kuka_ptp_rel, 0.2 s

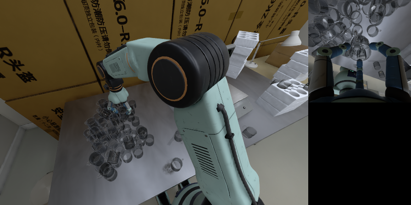R joints -21 23 87 -3 62 112, 483 189 1020, 0 0 -100, 2 -100 0, 53, tips 0 -34 146, 30 17 146, -30 17 146. Torso joints 257. Base. Head -22 47. Camera 48 180 1505, 63 -26 -73, -38 -93 0

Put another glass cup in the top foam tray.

PTP_REL {A1 4.57, A2 -5.89, A3 7.80, A4 0.40, A5 -2.34, A6 -2.84}
GRIP(38.0)
